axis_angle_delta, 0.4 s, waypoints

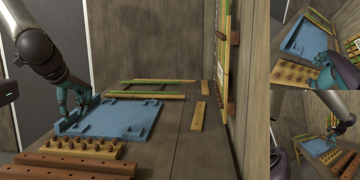R 481 -36 117, 0 0 -100, 27 96 0, 44, tips 15 17 124, 24 76 125, 6 77 125, -10 40 66, -21 39 59. Base. Camera 821 -650 362, -24 94 -26, 97 23 -5

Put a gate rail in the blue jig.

position: 3.5 -10.3 -3.7; rotation: -0.01 0.00 1.00 15.0; gripper: 4.5; thumb: 0.0 0.0 0.0; index: 0.0 0.0 0.0; middle: 0.0 0.0 0.0; ring: 0.0 0.0 0.0; little: 0.0 0.0 0.0
base: 0.0 0.0 0.0
